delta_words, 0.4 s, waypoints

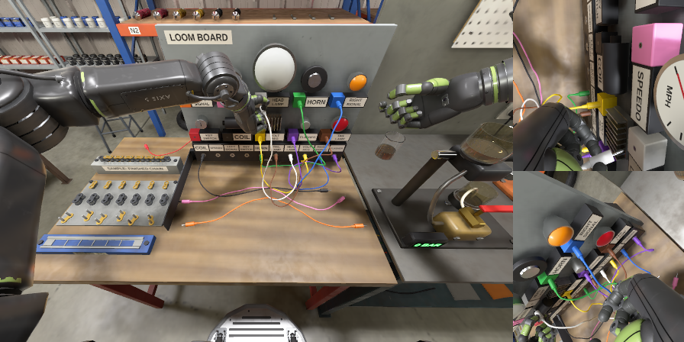R 261 190 373, -98 16 14, 21 80 57, 11, tips 18 29 106, 18 65 108, 6 44 74, -10 40 66, -22 39 60. L 27 281 494, 73 25 64, 33 -94 0, 1, tips 18 -35 106, 19 -56 108, 7 -45 62, -10 -43 56, -22 -42 50. Base. Head 0 47. Camera 542, 0 73 68, 100 0 0

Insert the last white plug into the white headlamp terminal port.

R right 0t500500500i500500500m500500500r500500500l500500500 L away 3 tipaway 0 close 1t501494497i501506497m500500501r500500500l500500500 B500500500 E501500
